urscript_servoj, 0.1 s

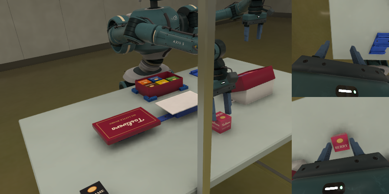R joints 104 13 -124 45 117 -69 26, 667 -174 54, 20 -1 -98, 1 -100 1, 58. L joints 108 87 -84 118 103 -111 22, 327 399 156, 0 0 -100, -20 -98 0, 66. Torso joints 315. Base. Camera 1178 -726 469, -80 44 -42, 51 85 -8
servoj([1.8154, 0.2244, -2.1676, 0.7838, 2.0356, -1.2060, 0.4455]) # right
rq_move(120) # right
servoj([1.8865, 1.5172, -1.4611, 2.0611, 1.7971, -1.9345, 0.3893]) # left
rq_move(101) # left
set_torso([0.315])
set_base([0.000, 0.000, 0.0000])

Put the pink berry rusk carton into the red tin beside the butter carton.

rq_move(127) # right
